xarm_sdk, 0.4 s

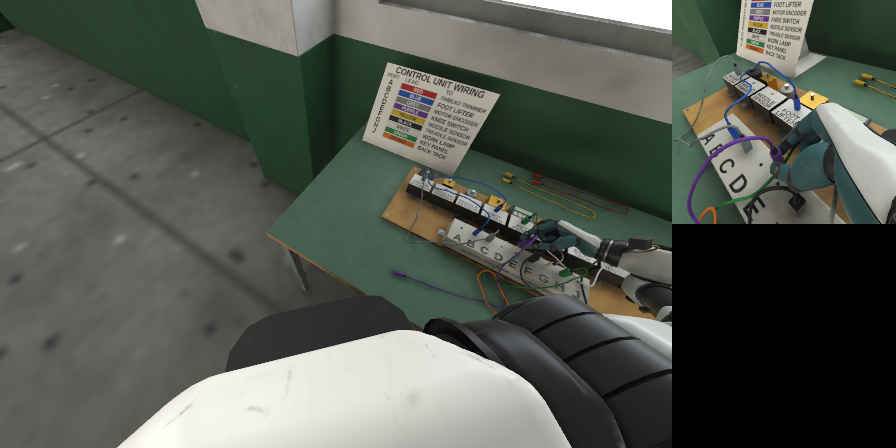R 234 -625 107, 19 69 -70, 97 -25 2, 1, tips 15 36 125, 16 60 126, 6 44 64, -10 43 57, -22 42 52. Base. Head -12 57. Camera 70 -22 688, 50 -11 -86, -21 -98 0
arm.set_servo_cartesian([234.3, -625.0, 107.1, 178.5, -45.4, 76.5])
arm.set_gripper_position(10)
arm.move_thumb(15.2, 36.1, 124.6)
arm.move_index(16.0, 60.2, 125.5)
arm.move_middle(6.1, 44.2, 64.0)
arm.move_ring(-10.0, 43.0, 57.0)
arm.move_little(-21.6, 41.7, 51.8)
base.move(0.0, 0.0, 0.0)
head.move(-12.3, 57.4)

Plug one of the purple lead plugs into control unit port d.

arm.set_servo_cartesian([243.6, -597.7, 100.9, 181.1, -46.4, 74.7])
arm.set_gripper_position(0)
arm.move_thumb(16.5, 43.2, 122.4)
arm.move_index(16.8, 52.0, 123.4)
arm.move_middle(6.0, 44.3, 64.1)
arm.move_ring(-10.1, 43.0, 57.0)
arm.move_little(-21.9, 41.6, 51.9)
base.move(0.1, 0.1, 0.0)
